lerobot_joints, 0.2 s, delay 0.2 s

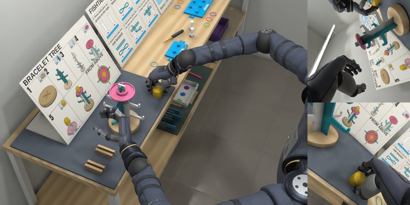R joints 70 46 -80 85 51 -55 44, 656 -247 29, 0 0 -100, 100 7 0, 33, tips 15 24 124, 22 73 126, 3 72 125, -12 64 122, -27 67 109. L joints 88 44 -112 94 -69 -34 79, 708 121 213, 100 -2 0, 2 97 -25, 34, tips 15 -22 125, 21 -71 125, 4 -71 125, -13 -72 121, -28 -74 109. Torso joints 640. Camera 190 892 1311, 26 -62 -74, -92 -40 0
{"right_j1.pos": 69.6, "right_j2.pos": 45.5, "right_j3.pos": -79.7, "right_j4.pos": 85.1, "right_j5.pos": 51.2, "right_j6.pos": -55.5, "right_j7.pos": 44.1, "right_grip.pos": 35, "right_thumb_x.pos": 14.9, "right_thumb_y.pos": 24.0, "right_thumb_z.pos": 123.7, "right_index_x.pos": 21.6, "right_index_y.pos": 73.2, "right_index_z.pos": 125.7, "right_middle_x.pos": 3.2, "right_middle_y.pos": 71.8, "right_middle_z.pos": 125.2, "right_ring_x.pos": -12.4, "right_ring_y.pos": 64.5, "right_ring_z.pos": 121.8, "right_little_x.pos": -27.4, "right_little_y.pos": 66.7, "right_little_z.pos": 109.1, "left_j1.pos": 87.9, "left_j2.pos": 43.6, "left_j3.pos": -111.8, "left_j4.pos": 93.7, "left_j5.pos": -69.1, "left_j6.pos": -34.4, "left_j7.pos": 79.5, "left_grip.pos": 36, "left_thumb_x.pos": 14.7, "left_thumb_y.pos": -21.9, "left_thumb_z.pos": 124.6, "left_index_x.pos": 21.3, "left_index_y.pos": -71.2, "left_index_z.pos": 125.2, "left_middle_x.pos": 3.7, "left_middle_y.pos": -71.4, "left_middle_z.pos": 125.3, "left_ring_x.pos": -12.6, "left_ring_y.pos": -72.0, "left_ring_z.pos": 121.3, "left_little_x.pos": -27.8, "left_little_y.pos": -74.1, "left_little_z.pos": 109.5, "t1.pos": 640.5}

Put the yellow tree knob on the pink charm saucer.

{"right_j1.pos": 72.8, "right_j2.pos": 46.5, "right_j3.pos": -77.9, "right_j4.pos": 87.2, "right_j5.pos": 54.1, "right_j6.pos": -59.8, "right_j7.pos": 42.5, "right_grip.pos": 19, "right_thumb_x.pos": 18.9, "right_thumb_y.pos": 55.6, "right_thumb_z.pos": 112.2, "right_index_x.pos": 20.2, "right_index_y.pos": 48.7, "right_index_z.pos": 118.7, "right_middle_x.pos": 4.0, "right_middle_y.pos": 58.6, "right_middle_z.pos": 120.9, "right_ring_x.pos": -12.4, "right_ring_y.pos": 64.8, "right_ring_z.pos": 121.8, "right_little_x.pos": -27.3, "right_little_y.pos": 66.6, "right_little_z.pos": 109.2, "left_j1.pos": 87.9, "left_j2.pos": 43.7, "left_j3.pos": -111.8, "left_j4.pos": 93.8, "left_j5.pos": -69.1, "left_j6.pos": -34.5, "left_j7.pos": 79.4, "left_grip.pos": 36, "left_thumb_x.pos": 14.9, "left_thumb_y.pos": -21.3, "left_thumb_z.pos": 124.2, "left_index_x.pos": 21.2, "left_index_y.pos": -71.3, "left_index_z.pos": 125.2, "left_middle_x.pos": 3.7, "left_middle_y.pos": -71.5, "left_middle_z.pos": 125.4, "left_ring_x.pos": -12.8, "left_ring_y.pos": -72.3, "left_ring_z.pos": 121.7, "left_little_x.pos": -27.8, "left_little_y.pos": -74.3, "left_little_z.pos": 109.5, "t1.pos": 640.5}
